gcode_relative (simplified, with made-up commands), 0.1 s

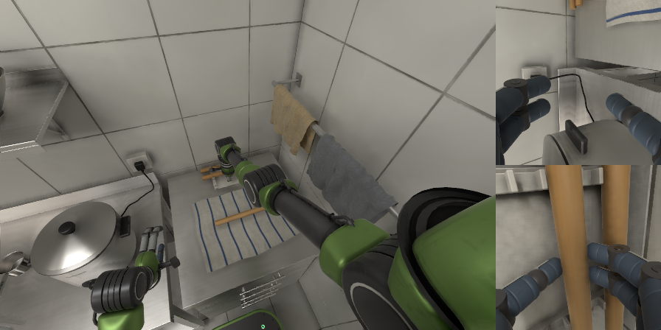R 783 -150 306, 53 0 -85, 85 0 53, 19, tips 0 -21 145, 12 15 146, -12 15 146. L 437 152 483, 88 -15 -46, -45 8 -89, 49, tips 0 34 145, 12 -33 147, -12 -33 147. Base. Head -20 48. Camera 108 -27 1111, 63 -23 -75, -34 -94 0

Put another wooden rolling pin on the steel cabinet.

T1 G91 G1 X0.0 Y0.0 Z0.0 A0.0 B0.0 C0.0 S4.7
T2 G91 G1 X0.0 Y0.0 Z0.0 A0.0 B0.0 C0.0 S49.5
